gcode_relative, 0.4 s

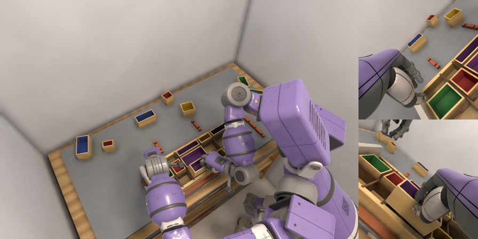R 388 31 124, 28 -10 -95, 91 -28 30, 0, tips 17 44 121, 21 59 124, 4 56 122, -10 40 67. L 569 140 183, 0 0 -100, -71 71 1, 20, tips 14 -29 124, 21 -66 126, 4 -62 126, -10 -40 66. Base. Camera 299 485 1104, 26 -52 -81, -90 -44 0

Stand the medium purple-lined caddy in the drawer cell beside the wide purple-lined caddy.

T1 G91 G1 X-1.8 Y-0.7 Z-8.2
T2 G91 G1 X0.0 Y0.0 Z0.0 A0.0 B0.0 C0.0 S19.3
